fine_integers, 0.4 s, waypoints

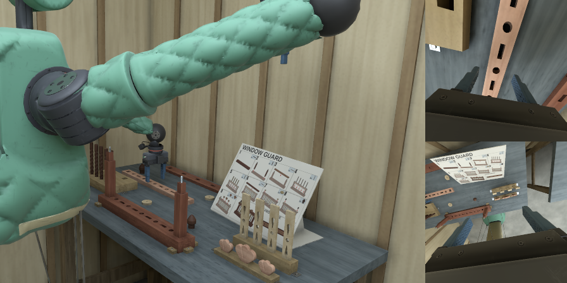R 707 -216 623, 0 0 -100, 0 -100 0, 110. L 770 461 49, 0 0 -100, 100 0 0, 72. Base. Camera -319 -1099 666, 66 72 -22, 74 -67 5
70652,-21634,62339,31390,-14,-25,11000,76972,46059,4902,22160,22241,-37,7216,0,0,0

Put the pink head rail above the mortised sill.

70735,-21602,62290,31400,-14,-20,11000,77018,46110,1443,22184,22264,66,7216,2,-1,5
